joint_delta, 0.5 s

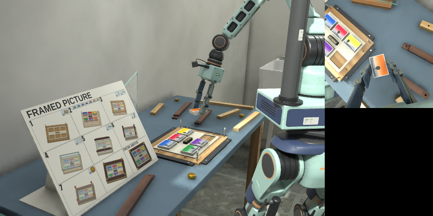R joints 2 40 46 124 -31 22 -46, 317 318 84, -9 29 -95, 95 33 1, 45. Torso joints 386. Base. Camera -1103 680 516, 95 -13 -29, -13 -99 2

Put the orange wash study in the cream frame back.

R418485549608446478435490 T499 B500500500
